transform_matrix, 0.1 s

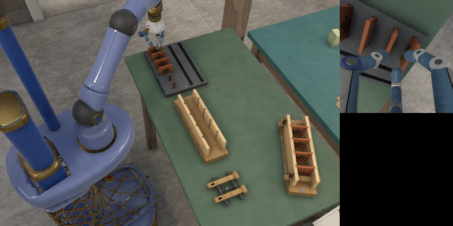R 534 256 105, -1 0 -100, 32 95 -1, 30, tips 0 -23 147, 20 11 147, -20 12 147. Base. Camera -102 -747 1153, 34 48 -81, 81 -59 -1
matrix: -0.946 0.323 -0.005 0.534 0.323 0.946 -0.005 0.256 0.004 -0.006 -1.000 0.105; gripper: 0.030; thumb: 0.000 -0.023 0.147; index: 0.020 0.011 0.147; middle: -0.020 0.012 0.147
base: 0.000 0.000 0.000

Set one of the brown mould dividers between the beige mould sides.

matrix: -0.966 0.257 -0.001 0.543 0.257 0.966 0.001 0.286 0.002 0.001 -1.000 0.096; gripper: 0.031; thumb: 0.000 -0.024 0.147; middle: -0.021 0.012 0.147
